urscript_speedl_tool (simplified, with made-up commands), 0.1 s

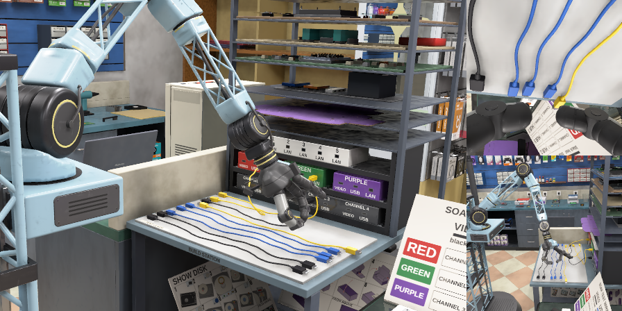R 198 490 1376, 54 84 -10, 37 -13 92, 22, tips 0 -24 158, 30 125 157, 0 22 160, -30 125 157. Base. Camera 579, 1 23 97, 100 -3 0

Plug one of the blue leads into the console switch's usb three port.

speedl(in_tool([-0.024, -0.030, 0.090, 0.22, -0.06, 0.36]), a=5)
rq_move(218)
set_thumb([0.000, 0.000, 0.000])
set_index([0.000, 0.000, 0.000])
set_middle([0.000, 0.000, 0.000])
set_ring([0.000, 0.000, 0.000])
set_base([0.000, 0.000, 0.00])
